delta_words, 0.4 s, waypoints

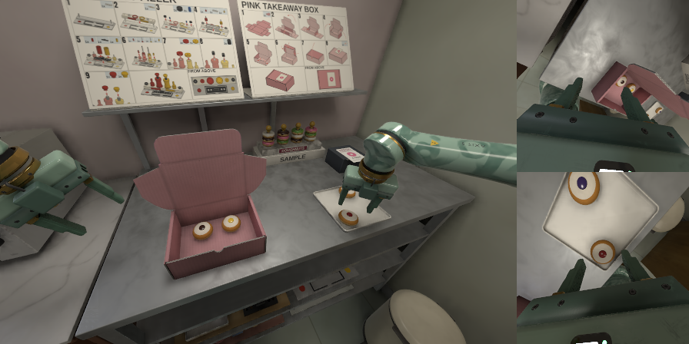R 284 367 358, 5 99 14, 92 1 -40, 66. L -318 263 233, 25 93 27, 64 -37 68, 70. Base. Head -18 35. Camera 443, 0 57 82, 100 0 0

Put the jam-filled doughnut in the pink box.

R left 2 down 50 away 4 cw 1 close 3 L right 0 B500500500
